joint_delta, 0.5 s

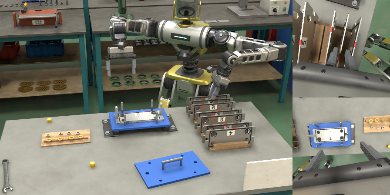R joints 107 13 -91 50 101 -87 -10, 608 -74 265, 22 17 -96, 74 -67 5, 110. L joints 49 89 -47 131 94 -72 -11, 346 290 118, 21 -26 -94, -78 -62 0, 24. Torso joints 405. Base. Camera 2046 847 1002, -78 -43 -45, -48 88 1

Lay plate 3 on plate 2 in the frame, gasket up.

L476500480500472533499500 B500500500
